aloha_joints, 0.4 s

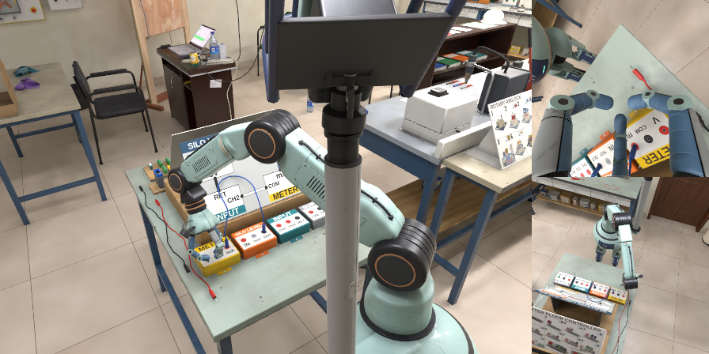R joints -28 47 78 8 76 13, 398 267 116, -48 -5 -88, 85 19 -48, 23, tips 0 -19 133, 17 10 133, -17 10 133. Torso joints 290. Base. Camera -372 534 907, 73 -42 -54, -52 -86 -2
[-0.480, 0.815, 1.359, 0.133, 1.333, 0.220, 0.16, 0.000, -0.019, 0.133, 0.017, 0.010, 0.133, -0.017, 0.010, 0.133, 0.290, 0.000, 0.000, 0.000]

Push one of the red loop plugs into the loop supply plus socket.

[-0.477, 1.023, 1.167, 0.206, 1.418, 0.366, 0.17, 0.000, -0.019, 0.133, 0.017, 0.010, 0.133, -0.017, 0.010, 0.133, 0.290, 0.000, 0.000, 0.000]
